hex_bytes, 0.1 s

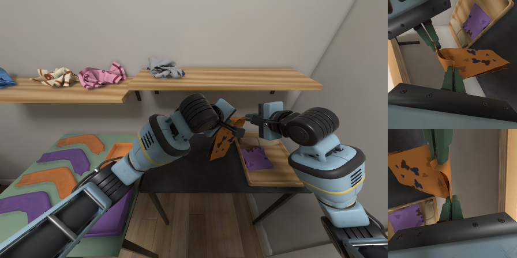R 212 297 395, -26 50 83, -13 -87 48, 3. L 122 297 371, 54 59 60, -58 78 -25, 3. Base. Head 0 42. Camera 596, 0 67 74, 100 0 0

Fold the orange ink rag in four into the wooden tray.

800800800800800800F71800800800800800800F72800800800800800
